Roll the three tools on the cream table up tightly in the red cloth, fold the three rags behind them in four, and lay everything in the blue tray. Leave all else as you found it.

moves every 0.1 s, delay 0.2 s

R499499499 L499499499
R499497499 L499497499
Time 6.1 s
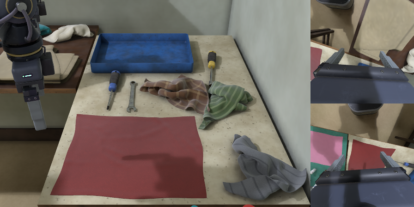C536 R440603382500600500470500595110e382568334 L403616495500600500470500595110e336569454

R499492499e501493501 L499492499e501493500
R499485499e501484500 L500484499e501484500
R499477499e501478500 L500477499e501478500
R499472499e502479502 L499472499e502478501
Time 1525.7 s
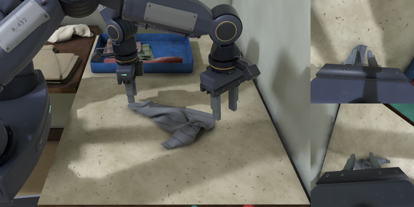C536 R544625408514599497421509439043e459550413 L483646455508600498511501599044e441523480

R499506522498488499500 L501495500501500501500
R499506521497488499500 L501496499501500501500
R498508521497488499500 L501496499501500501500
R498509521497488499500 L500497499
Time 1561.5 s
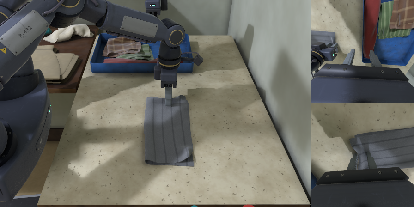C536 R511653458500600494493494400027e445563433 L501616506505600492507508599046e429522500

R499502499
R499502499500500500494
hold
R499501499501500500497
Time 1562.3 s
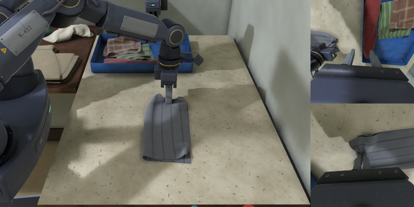C536 R512653458500600494493494400002e445563433 L501616506505600492507508599046e429522500

hold
R499501499
R499501499500500500504
hold
R498502499
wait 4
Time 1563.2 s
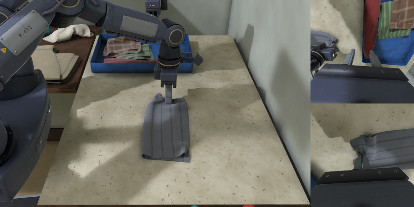C536 R512653458501600493493494400002e445564433 L501616506505600492507508599046e429522500

hold
R498497498501500501500
R498492496502500501500
R499488496503500500500
R499486497503500500500
R498486497502499500500
R499487496502499500500
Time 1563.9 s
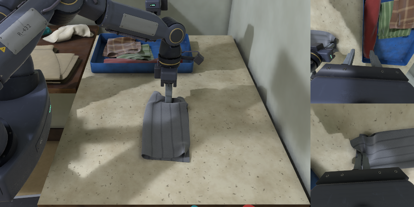C536 R511650457500600496493496400002e444560432 L501616506505600492507508599046e429522500

R499487496502500500500
R500488496503500501500
R499492497
hold
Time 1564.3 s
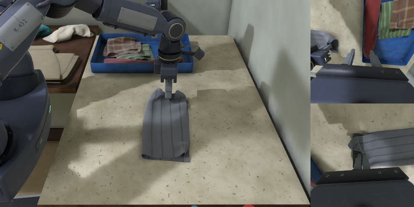C536 R511645456500600499494499400002e444555430 L501616506505600492507508599046e429522500

hold
hold
R499505501500501499500
R500510502499502499500
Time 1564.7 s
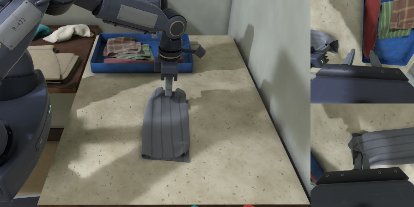C536 R511643456499600500494500400002e444555430 L501616506505600492507508599046e429522500

R500513503499502499500
R501512502500502499500
R500512502500502499500 L499499498
R500512502500502499500
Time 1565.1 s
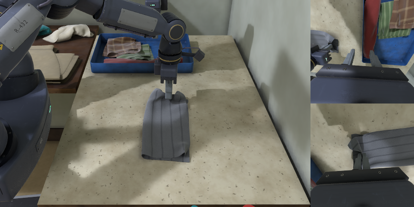C536 R511648457500600499491499400002e444558431 L501616506505600492507508599046e429522500

R499507502
R499503500
hold
hold
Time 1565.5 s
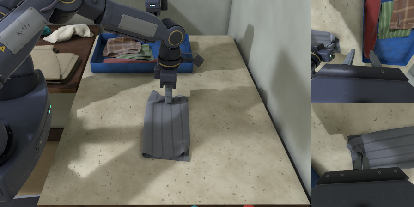C536 R512652458501600499489499401002e444561432 L501616506505600492507508599046e428522500

R499499499500500500538
hold
hold
hold
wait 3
